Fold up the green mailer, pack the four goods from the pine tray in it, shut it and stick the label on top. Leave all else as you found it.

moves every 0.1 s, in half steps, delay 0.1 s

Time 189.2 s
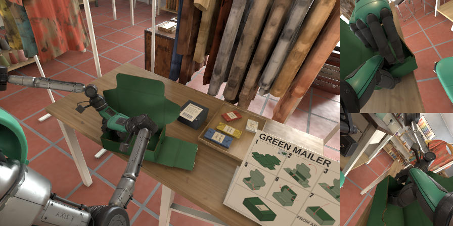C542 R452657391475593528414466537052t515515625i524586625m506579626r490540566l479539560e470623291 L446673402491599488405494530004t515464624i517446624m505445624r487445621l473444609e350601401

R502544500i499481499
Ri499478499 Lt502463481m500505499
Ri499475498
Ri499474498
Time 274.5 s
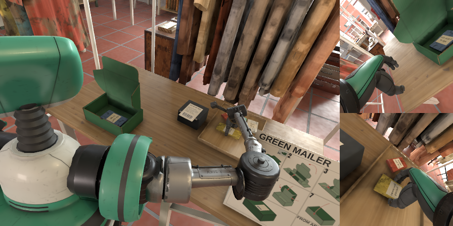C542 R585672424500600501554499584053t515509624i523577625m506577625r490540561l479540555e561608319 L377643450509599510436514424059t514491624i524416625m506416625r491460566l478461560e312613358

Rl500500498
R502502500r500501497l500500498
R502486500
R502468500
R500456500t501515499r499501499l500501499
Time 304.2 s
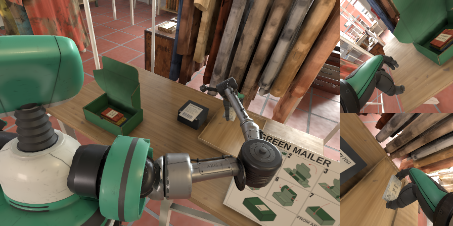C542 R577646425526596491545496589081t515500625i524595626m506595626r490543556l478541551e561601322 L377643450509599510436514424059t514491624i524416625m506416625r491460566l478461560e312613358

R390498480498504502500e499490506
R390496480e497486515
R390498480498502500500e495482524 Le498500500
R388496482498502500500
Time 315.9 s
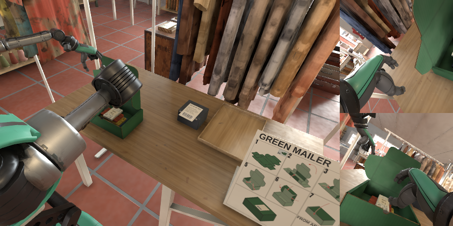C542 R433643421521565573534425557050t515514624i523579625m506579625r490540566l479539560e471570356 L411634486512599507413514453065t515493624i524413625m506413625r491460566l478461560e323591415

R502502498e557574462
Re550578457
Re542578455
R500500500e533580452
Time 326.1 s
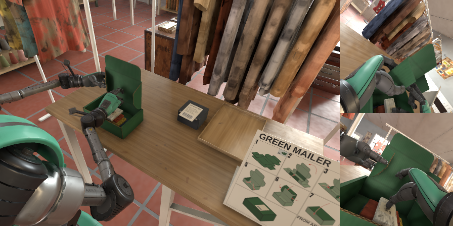C542 R445652440520564574533424556087t516498624i524600625m506601625r490540566l479539560e469637315 L435639459586500449449500414041t515491624i523435625m506436624r490460563l479460558e332628395

L507502505t500493500i500506500m500505500
Rt500492496 L505502505t501492500i500506499m500505499
Rt500491498 Lt501492499i500505499m500505499
Rt500490498 Lt500498500i500501500m500501500
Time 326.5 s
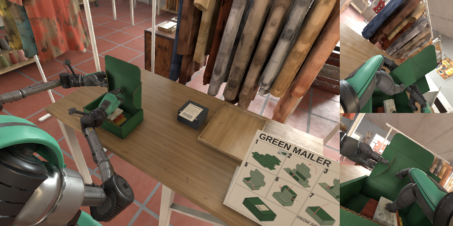C542 R444652439520565574533425557088t515497623i524600625m506601625r490540566l479539560e469637315 L436639459586500449449500414031t515487625i524440625m506441624r490459563l478460557e334628396

Rt499489498 L500502500t500503500i500497500m500498500
L498502498t500504500i500496500m500496500
Rt499488498 L496502499t500504500i500496500m500496500
L496502499t500504500i500496500m500496500
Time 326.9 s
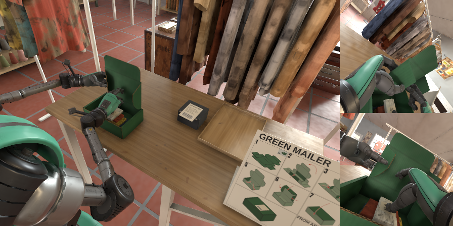C542 R444652440520564574533425557089t515496623i524600625m506601625r490540566l479539560e469637315 L435639459586500449449500414036t515489624i524438625m506439625r490459563l478460557e333628396

L496502501
L491502504t500502500
Rt499489497 L485502507
L482500510
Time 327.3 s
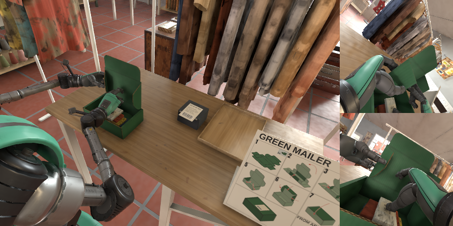C542 R445652440520564574533425557089t515496624i524600625m506601625r490540566l479539560e469637315 L434639459586500449449500414043t515493624i524435625m506435625r490459563l478460557e332628395

L476502513
Rt500490498 L474502513m500501500
L472502514
L480500510t499498500
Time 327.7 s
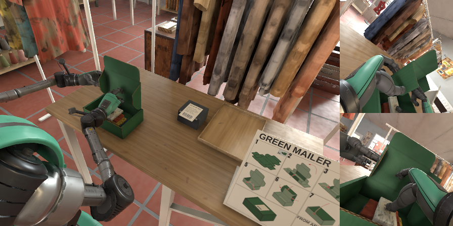C542 R444652440520564574533425557089t515496624i524600625m506601625r490540566l479539560e469637315 L428639461586500449449500414045t515494624i524434625m506435625r490459563l478460557e330627395

Lm500502500
hold
Rt500490498
Lm500500499
L486486511506500507500t500505500i500490500m500489499r500500501l500500501e478482513
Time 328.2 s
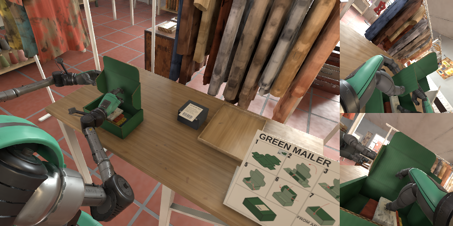C542 R444652440520565574533425557088t515497624i524600625m506601625r490540566l479539560e469637315 L426639462586500449449500414043t514493624i524434625m506435625r490459563l478460557e329627395

Rt500491498 L461460528515500521500t501509500i500482501m499481500r500500502
L464440536523498530500t501507500m500481500l500500502
L495432534529498531500t501501500i500491500m500490500r500500502l501500501
L523430532533496530500t500497500l501500501
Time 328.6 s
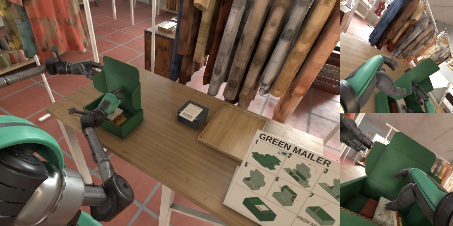C542 R444652439520565574533425557088t515497624i524600625m506601625r490540566l479539560e469637315 L420630467585520451450503414068t515500624i524418626m506416625r490459565l478461559e321619400

L535430530533496530500t500496500
L537430529533494530500t500495500
Rt500491498 L535430530535494530500t500495500
L537436523535494530500t500495500
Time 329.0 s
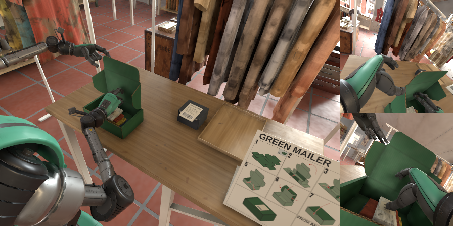C542 R444652439520565574533425557088t516497624i524600625m506601625r490540566l479539560e469637315 L427616474578550462450513414065t515495624i524416625m506415625r490460566l479461559e321607408

L542446514533494530500
L547458499531492530500
Rt501491498 L550472486531490532500e522456520
L554484475531488532500
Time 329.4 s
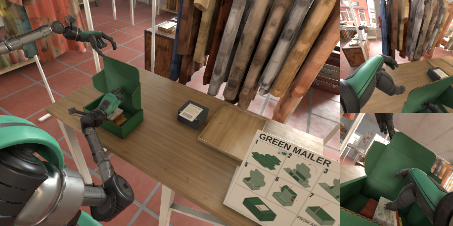C542 R444652439520565574533425557088t516498624i524600625m506601625r490540566l479539560e469637315 L436606476565574481450522416061t515491624i524416625m506415625r490460566l479461559e326596415

L557492468529488533500
Rt501492499 L558496466529488533500
Rt502491499 L558494466529488533500
L554496464527488533500
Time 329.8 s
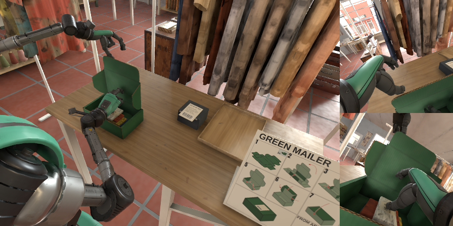C542 R444652439520565574533425557087t516498625i524600625m506601625r490540566l479539560e469637315 L448604469545589504451528417061t515491624i524416625m506415625r490460566l479461559e334590418

L547498462525488532500
L539498459520488529500
Rt501490497 L528500457518490527500
Rt501489497 L510504457510494520500e529484500
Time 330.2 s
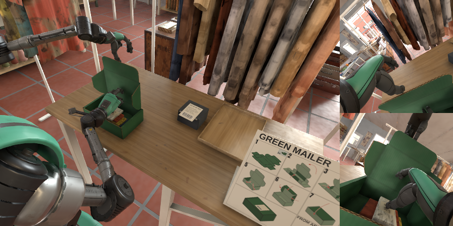C542 R445652439520564574533425557087t516498625i524600625m506600625r490540566l479539560e469637315 L456603462525595521452531418060t515490624i524416625m506415625r490460566l479461559e349587420

Rt500488497 L489508455502498510500t501500500i500501500e500490502
Rm500502500 L477516458497498505500t500498500m500501500
Rt501488498i500501500 L473526459495500503500t501493500i500504500m500504500r500500499l500500499
Rt501488497 L476534464493500506500t500502500i500501500m500502501r500500501l500501500
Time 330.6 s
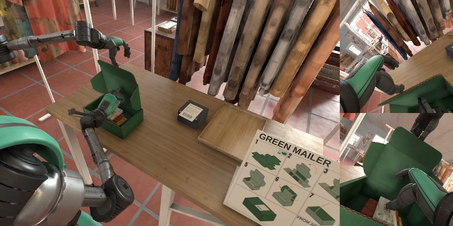C542 R444652439521563574533424556085t516498625i523599626m506598625r490540566l479539560e469637315 L453605451515596525451529418055t515486624i524417625m506416625r490460566l479461559e351585420

Rm501505500 L482544471491500506500t500501500m500500501r500500501
Rt501486496i501503499 L488548480485500507500t500502500i500504500m500504500
Ri501504499m501506500 L491550487482500510500t501497500i500502500m500502500l501500500
L497550495484502511500t501490498i499507499m500507498r500500498l501499498
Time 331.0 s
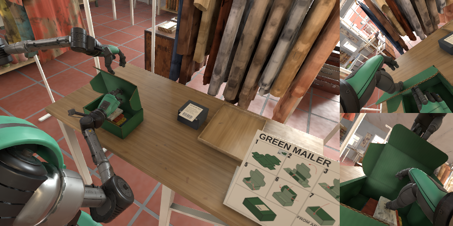C542 R444652439521563575533423555083t516499625i524598626m506597626r490540566l479539560e469637315 L449612444511598517450520416043t515478624i524420625m506419625r490460566l478461559e348588420

Rm501508499 L500552502489502508500t502479495i499513498m500513497r500500497l501500497
Rt501485497i500505498m501509499 L504550507t503474490i498519496m500519495r500500497l501500497
Ri500506498 L506546511500500500500t501486495i499515497r500500497l501500497
Rt500484496m500510499 L504534509t497532508i501494502m500495503r500500502l500500503
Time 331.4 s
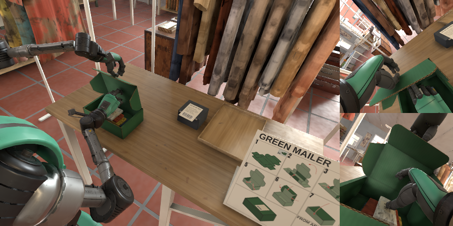C542 R444652439521563575533424556084t516499625i524598626m506597626r490540566l479539560e469637315 L449620444507599512449513415000t518448614i522437622m506436621r490460563l479461556e349590419

L501522506t497544512r500500502
Rt500483495i500507498m500511498 L501516504500500500500t497548509
Rt500481495m500513498 Lt498540503r500500502
Rm500514498 Lt498539501
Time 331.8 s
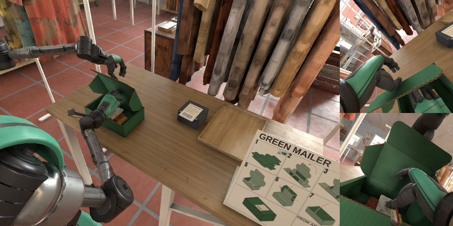C542 R444652439521563575533424556080t517501625i524598625m507595626r490540566l479539560e469637314 L450622445507599513450515415025t516468622i523428625m506428625r490460565l479461559e349591419

Ri500508498m500515498 Lt498538500r500500501
Rt500480495m500516497 Lt498538499
Rm500517497 Lt498537499
Rt500479495i500509498m499518497 Lt498537499
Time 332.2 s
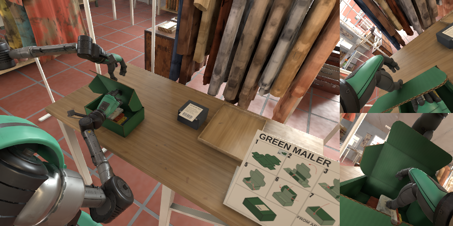C542 R444652438521562575533423555080t517502625i524598626m507596626r490540566l479539560e469637314 L450621446508599513450515415032t516474623i524428625m506428625r490460566l479461560e349591419

Rm499519497 Lt499535499
Rt500478495m499519497 Lt498535499
Ri500510497m499520496 Lt498533499
Rt500477494 Lt498531499
Rm499520496 Lt498530499
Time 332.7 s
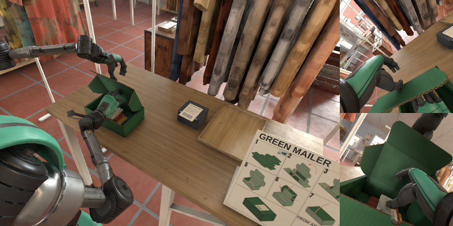C542 R443652438521563575532423555080t516503625i523599626m506597626r490540566l479539560e469637314 L450621446508599513450515415032t516475624i524428625m506428625r490460566l479461560e349591419

Rt500476493m499521495 Lt499528499
Rt500475494i501510497 Lt499527500
Ri501511496m499521494 Lt499526500
Rt501475493m499522494 Lt499526500
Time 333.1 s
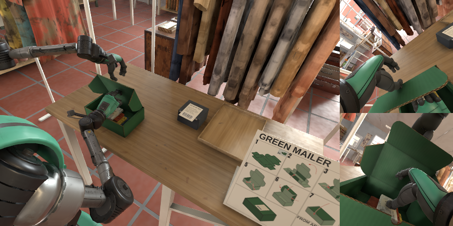C542 R443653438521563575532423555081t516503625i523599626m506598626r490540566l479539560e469637314 L450621446508599513450515415030t516473623i524428625m506428625r490460566l479461560e349591419

Rt500474492 Lt499525500
Rm499523494 Lt499525501
Rt501474493 Lt499524501
Rt501475494m499523494 Lt500523501
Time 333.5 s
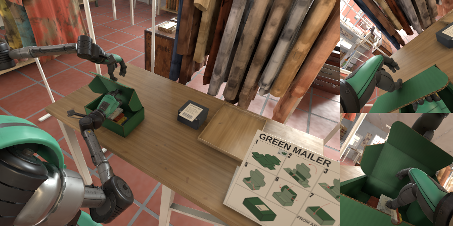C542 R443653438521563575533424556081t516503625i523600625m506598626r490540566l479539560e469637314 L450622446507599513450514415029t516471621i524428625m506428625r490460566l479461560e349591419

Rt501476494
Rt500477494i501511497m499524494
Rt500478494 Lt500523502
Rt500478494m499524493
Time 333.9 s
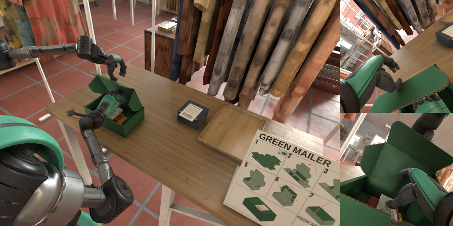C542 R443653438520564574533424556081t517504625i523600626m506599626r490540566l479539560e469637314 L450622445507599512450514415028t516471621i524428625m506428625r490460566l479461560e349591419

Rt501478494i502510496 Lt500523502
Rt502477495m499523493 Lt500523502
Rt501478495 L502510500496502503500t500529501i500493500m500492500e502494502
Rt502478495 L508498509487500507500t501531501i500491500m500491500
